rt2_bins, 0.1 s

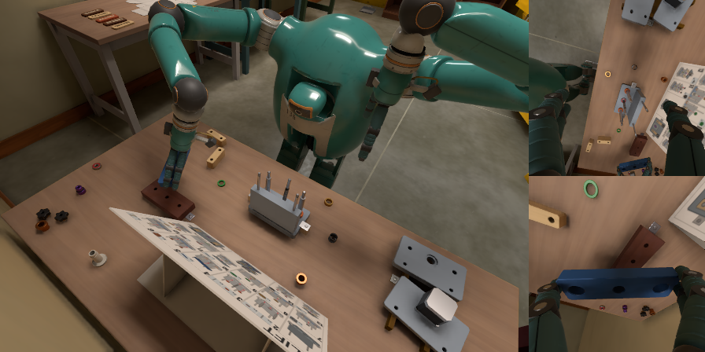R 523 -194 140, 15 -26 -95, 84 54 -2, 126, tips 0 -80 142, 12 84 141, -12 84 141. L 319 224 333, 1 0 -100, 98 22 0, 126, tips 0 75 145, 12 -74 147, -12 -74 147. Base. Camera 821 271 682, -56 -34 -75, -57 82 6

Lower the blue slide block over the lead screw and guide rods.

0 121 143 136 128 128 141 0 128 128 128 128 128 128 128 128 128 128 128 128 128 128 128 0 128 128 128 128 128 128 128 128 128 128 128 128
